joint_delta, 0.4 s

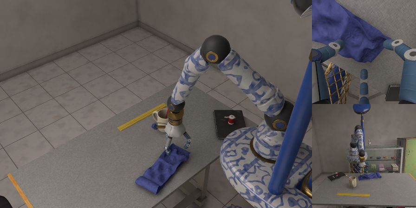R joints -30 43 -6 118 13 20 88, 419 169 71, 0 0 -100, 26 -97 0, 84, tips 0 -50 146, 44 25 147, -43 25 147. Torso joints 583. Camera -322 909 1191, 58 -50 -64, -66 -75 -1

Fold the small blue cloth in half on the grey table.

R496486495503498512502501t500500500i500500500m500500500
